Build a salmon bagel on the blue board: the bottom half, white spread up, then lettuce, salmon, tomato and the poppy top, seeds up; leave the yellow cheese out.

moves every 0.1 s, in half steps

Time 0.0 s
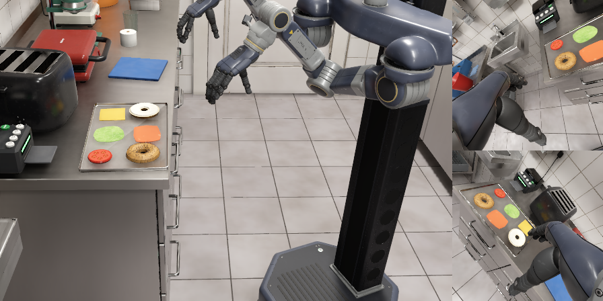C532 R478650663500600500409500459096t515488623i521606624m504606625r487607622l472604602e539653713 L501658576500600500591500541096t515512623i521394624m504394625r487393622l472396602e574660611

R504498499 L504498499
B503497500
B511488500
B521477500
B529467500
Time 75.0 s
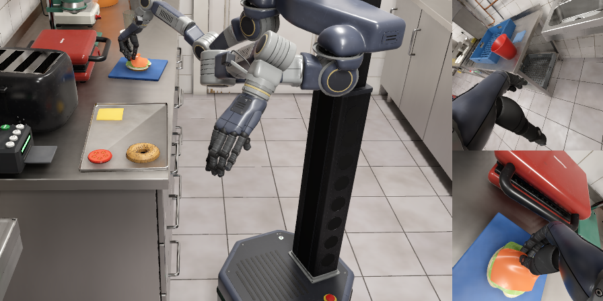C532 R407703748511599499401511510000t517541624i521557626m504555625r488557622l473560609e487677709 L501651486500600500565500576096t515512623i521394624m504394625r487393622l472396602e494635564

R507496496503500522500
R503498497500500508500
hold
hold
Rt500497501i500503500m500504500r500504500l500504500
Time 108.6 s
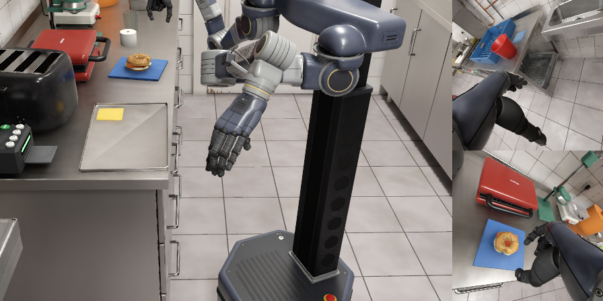C532 R437659739500600500409500541032t515515624i521578626m506544574r490540566l479539560e498674719 L501651486500600500565500576096t515512623i521394624m504394625r487393622l472396602e494635565

hold
hold
hold
hold
hold
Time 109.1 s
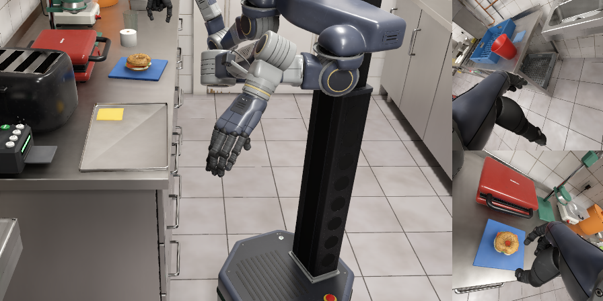C532 R437659739500600500409500541032t515515624i521578626m506544574r490540566l479539560e498674719 L501651486500600500565500576096t515512623i521394624m504394625r487393622l472396602e494635565

done
